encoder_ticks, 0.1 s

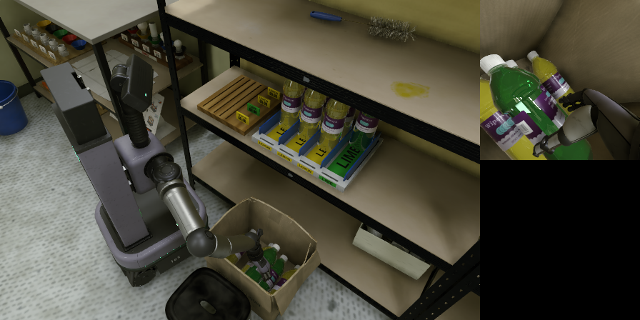R joints 89 101 45 104 47 47 -76, 265 -475 140, -9 26 -96, 26 -93 -27, 79, tips 13 -7 104, 18 85 106, 4 86 106, -11 85 102. Torso joints 195. Base. Camera -167 -947 1521, 39 55 -74, 82 -58 0
3061,3192,2555,3229,2580,2586,1178,79,13,-7,104,18,85,106,4,86,106,-11,85,102,195,0,0,2048

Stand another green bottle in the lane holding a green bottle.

3047,3127,2492,3197,2543,2532,1274,79,12,-7,105,18,85,106,4,86,106,-11,85,102,195,0,0,2048
